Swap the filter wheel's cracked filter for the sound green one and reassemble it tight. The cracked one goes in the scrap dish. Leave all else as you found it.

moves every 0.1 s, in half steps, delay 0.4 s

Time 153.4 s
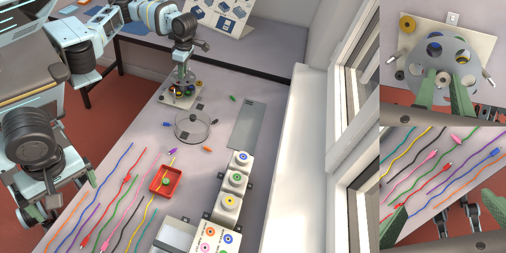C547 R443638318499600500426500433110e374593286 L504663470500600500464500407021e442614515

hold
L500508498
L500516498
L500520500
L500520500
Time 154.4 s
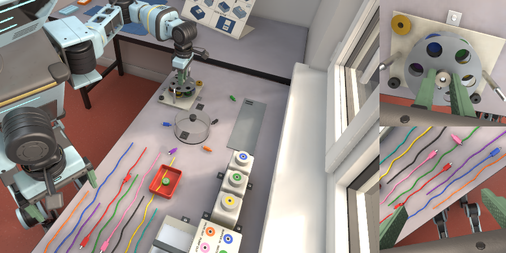C547 R443638318499600500426499433110e374593286 L504670470500600500464500407021e442614515

L500500500
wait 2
L500504500
L500508500
L500508500
L500506498e498508502
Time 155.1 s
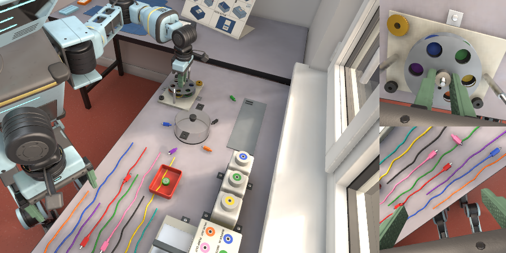C547 R443638318499600500426499433110e374593286 L504672470500600500464500407021e442614515

L500504498
hold
L500502500
hold
hold
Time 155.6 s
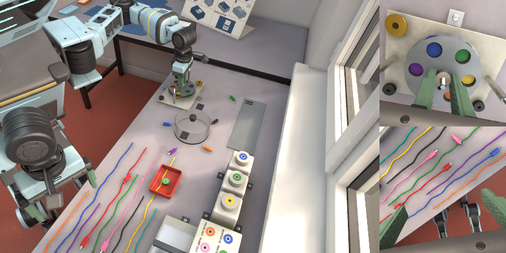C547 R443638318499600500426500433110e374593286 L504674470500600500464500407021e442615515

L500504500500500500513
hold
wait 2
L500494500
L500484500
L500472500500498500503
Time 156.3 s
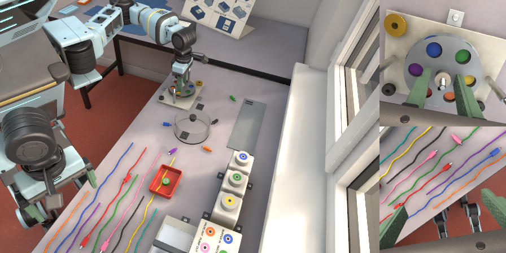C547 R443639318499600500426499433110e374593286 L504675470500600500464500407034e442615515

L500458500500494500500
L513450509500478500500
L535450526500450500500e516496495
L556458539500426500500e530498490
L567470546500414500500e535496488
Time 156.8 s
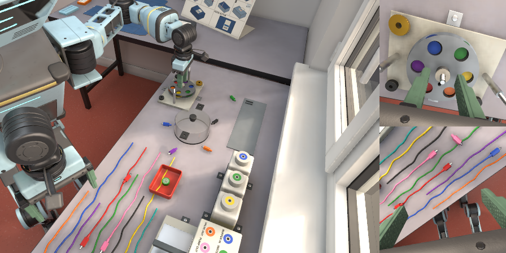C547 R443638318499600500426499433110e374593286 L504669470500600500466500406037e442614515

L565492545500410500500e533492488
L556518539500408500500e531498488
L540542528500408500500e520504493
L517562513500408500500e506502498
L504562502502420500500e500502500
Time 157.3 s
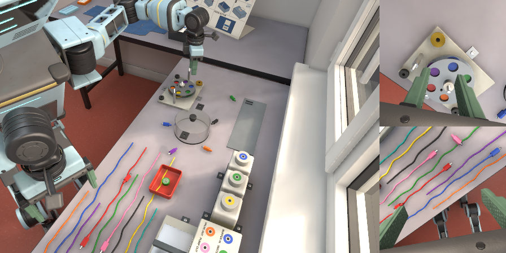C547 R443638318499600500426500433110e374593286 L519660479500600500532500405037e449612512

L500544500502442500500e500504500
L500524500500464498500
hold
hold
L500500498
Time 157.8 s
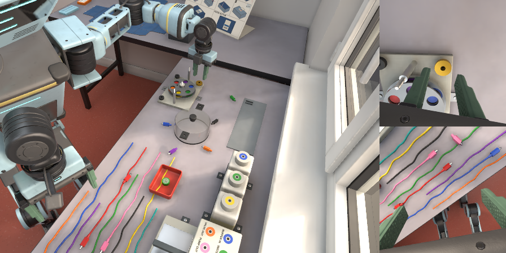C547 R443638318499600500426500433110e374593286 L524673483500600500588500453037e453613511

hold
L500506500
L500516500
L500524500
L500526500
L500520500
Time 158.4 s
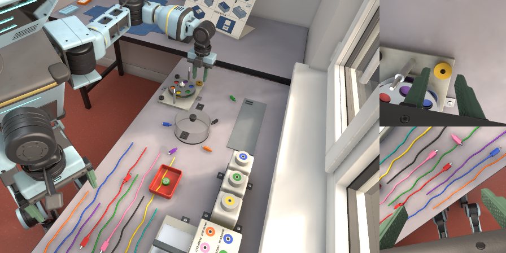C547 R443638318499600500426499433110e374593286 L524674483500600500591500460037e452613511

L500516500
L500510500
L500506500
hold
hold
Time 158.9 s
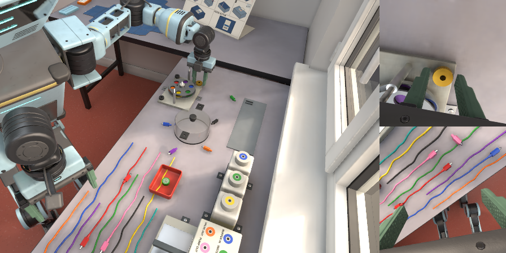C547 R443638318499600500426499433110e374593286 L524680483500600500591500459037e453614511

L500500500500500500463
hold
hold
hold
hold
